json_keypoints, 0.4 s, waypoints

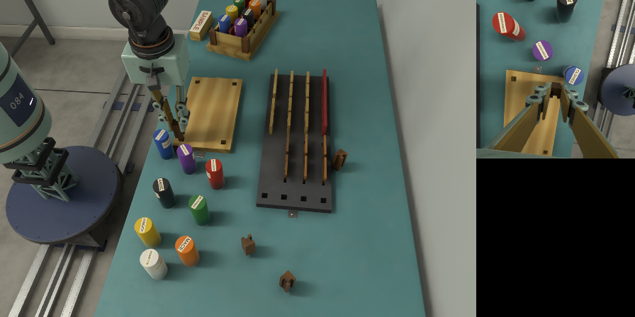R 683 -103 75, 0 0 -100, -100 -2 0, 21. Camera 968 -684 775, -13 56 -82, 99 14 -5
{"arm": {"points": [682.4, -102.3, 195.5, 703.1, -102.1, 75.5, 662.4, -102.9, 75.4]}}

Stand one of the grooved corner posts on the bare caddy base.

{"arm": {"points": [682.3, -102.7, 182.3, 698.0, -102.5, 62.3, 667.4, -103.2, 62.2]}}
